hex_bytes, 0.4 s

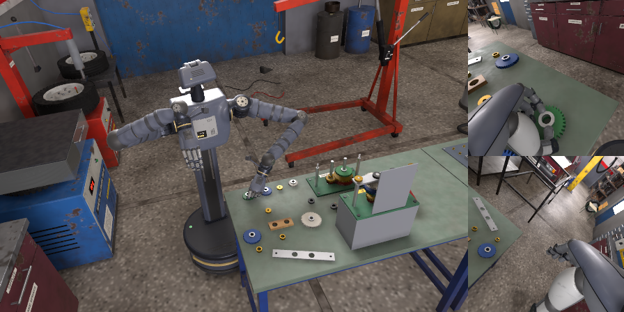R -232 819 1090, 0 100 0, 33 0 -94, 96, tips 15 -12 123, 21 106 124, 4 106 125, -13 107 122, -28 104 102. L -36 1224 1273, -42 90 10, 22 0 97, 13, tips 18 -27 106, 17 -65 108, 6 -45 63, -10 -42 56, -22 -42 51. Base. Camera 1230, -5 60 80, 100 9 0

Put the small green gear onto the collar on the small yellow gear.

80080080080080080000080080080080080080080080080080080080080080080076087E60D82781579DFFF7F680F7FB8007F0808800800800800800800800800800800800800
